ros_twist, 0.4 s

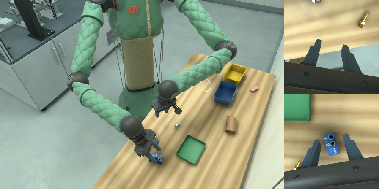R 1001 -129 80, 22 41 -89, 83 -55 -5, 48. L 790 -42 92, -19 -8 -98, 28 -96 2, 44. Camera 1456 -233 967, -68 10 -73, 22 97 -7

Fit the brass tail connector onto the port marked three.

right_twist: {linear: {x: -0.006, y: 0.045, z: -0.088}, angular: {x: -0.05, y: -0.11, z: 0.14}}
right_gripper: {position: 0.048}
left_twist: {linear: {x: 0.000, y: 0.003, z: -0.001}, angular: {x: 0.00, y: 0.00, z: 0.00}}
left_gripper: {position: 0.044}
